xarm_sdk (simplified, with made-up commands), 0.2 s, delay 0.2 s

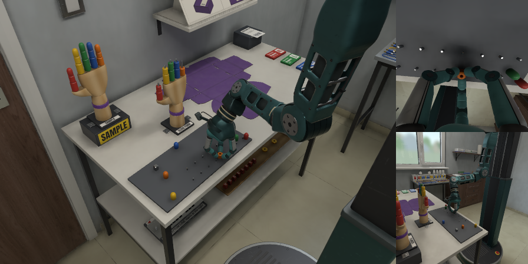R 375 -11 28, 0 0 -100, -30 -95 0, 13, tips 0 -15 151, 12 7 151, -14 8 152. Base. Camera -147 542 790, 57 -49 -66, -66 -75 -1
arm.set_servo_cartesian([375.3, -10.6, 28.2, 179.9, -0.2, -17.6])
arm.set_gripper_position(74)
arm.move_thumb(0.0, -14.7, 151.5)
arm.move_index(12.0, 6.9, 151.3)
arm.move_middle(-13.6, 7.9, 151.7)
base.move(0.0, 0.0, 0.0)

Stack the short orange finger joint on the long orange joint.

arm.set_servo_cartesian([383.5, -12.7, 53.0, 179.9, -0.2, -18.6])
arm.set_gripper_position(0)
arm.move_thumb(0.0, -3.7, 146.2)
arm.move_index(-2.7, -1.3, 142.9)
arm.move_middle(1.4, -0.6, 143.3)
